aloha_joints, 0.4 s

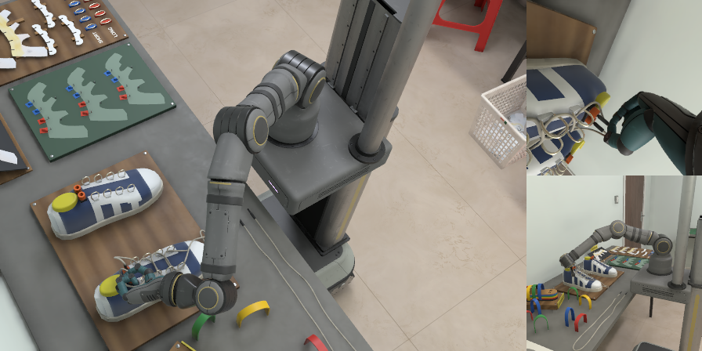R joints -21 65 30 64 82 -91 -142, 572 152 959, 0 -95 -31, 99 5 -14, 0, tips 14 34 91, 16 42 91, 6 37 54. Torso joints 576. Base. Camera 720 670 2103, -37 -41 -83, -82 56 9
[-0.372, 1.136, 0.526, 1.111, 1.428, -1.587, -2.476, 0.00, 0.014, 0.034, 0.091, 0.016, 0.042, 0.091, 0.006, 0.037, 0.054, 0.576, 0.000, 0.000, 0.000]

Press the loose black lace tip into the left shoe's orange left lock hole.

[-0.373, 1.134, 0.525, 1.114, 1.428, -1.589, -2.476, 0.08, 0.015, 0.025, 0.091, 0.014, 0.054, 0.092, 0.006, 0.037, 0.060, 0.576, 0.000, 0.000, 0.000]
